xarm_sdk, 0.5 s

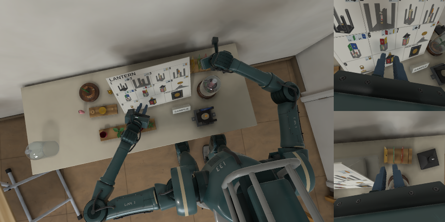R 603 -18 990, 38 9 -92, 21 -98 -1, 17. L 428 333 948, 69 -33 -64, -41 -91 2, 19. Base. Camera 278 237 1922, 11 -2 -99, -17 -99 0
right.set_servo_cartesian([602.5, -17.8, 990.3, -179.4, -22.9, 12.2])
right.set_gripper_position(130)
left.set_servo_cartesian([427.8, 333.3, 948.1, 178.0, -50.2, -22.8])
left.set_gripper_position(149)
base.move(0.0, 0.0, 0.0)

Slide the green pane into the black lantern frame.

right.set_servo_cartesian([641.1, -22.3, 933.4, -179.5, -23.0, -0.6])
left.set_servo_cartesian([427.9, 333.5, 948.0, 177.9, -50.2, -22.8])
base.move(-0.1, 0.2, 0.0)
